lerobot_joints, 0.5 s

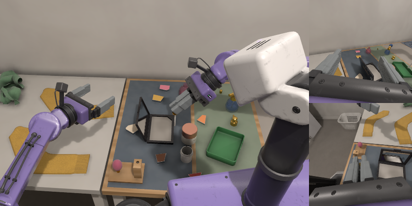R joints 122 33 72 105 138 49 -59, 431 80 256, -9 78 -62, 99 11 0, 9. L joints 92 100 92 120 -22 -31 126, 523 313 265, 73 -67 -18, -68 -73 -3, 94. Torso joints 665. Base. Camera -184 234 876, 72 -10 -69, -16 -99 -1
{"right_j1.pos": 121.8, "right_j2.pos": 32.8, "right_j3.pos": 72.2, "right_j4.pos": 105.5, "right_j5.pos": 137.8, "right_j6.pos": 48.8, "right_j7.pos": -59.3, "right_grip.pos": 9, "left_j1.pos": 91.7, "left_j2.pos": 100.3, "left_j3.pos": 92.1, "left_j4.pos": 120.1, "left_j5.pos": -21.8, "left_j6.pos": -30.5, "left_j7.pos": 125.7, "left_grip.pos": 100, "t1.pos": 665.5, "forward.pos": 0.0, "left.pos": 0.0, "turn_left.pos": 0.0}

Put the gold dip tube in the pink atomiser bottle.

{"right_j1.pos": 138.9, "right_j2.pos": 42.3, "right_j3.pos": 59.4, "right_j4.pos": 111.7, "right_j5.pos": 133.3, "right_j6.pos": 40.3, "right_j7.pos": -35.2, "right_grip.pos": 0, "left_j1.pos": 89.7, "left_j2.pos": 80.5, "left_j3.pos": 91.1, "left_j4.pos": 114.3, "left_j5.pos": -65.4, "left_j6.pos": -16.6, "left_j7.pos": 162.5, "left_grip.pos": 100, "t1.pos": 665.2, "forward.pos": 0.0, "left.pos": 0.0, "turn_left.pos": 0.0}
